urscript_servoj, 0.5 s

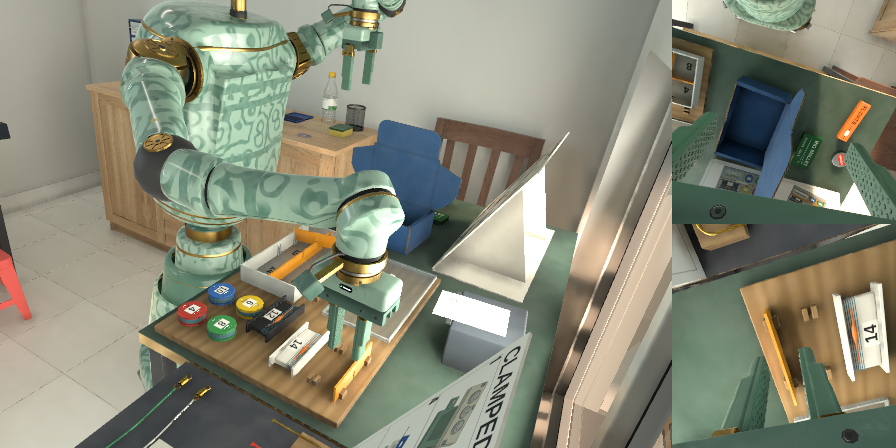R joints 78 46 -58 59 109 -118 -35, 594 -433 87, -1 1 -100, -99 12 1, 27. L joints 141 40 -93 125 -88 112 -132, 330 138 337, 0 0 -100, 0 100 0, 110. Torso joints 273. Camera 765 -920 519, -35 83 -44, 90 43 10
servoj([1.3654, 0.8034, -1.0114, 1.0352, 1.9106, -2.0571, -0.6146]) # right
rq_move(193) # right
servoj([2.4590, 0.7051, -1.6203, 2.1814, -1.5314, 1.9548, -2.3064]) # left
rq_move(0) # left
set_torso([0.273])

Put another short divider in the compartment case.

servoj([1.3837, 0.7690, -1.0005, 0.9467, 1.8722, -2.0487, -0.7252]) # right
servoj([2.4583, 0.7051, -1.6207, 2.1806, -1.5312, 1.9548, -2.3072]) # left
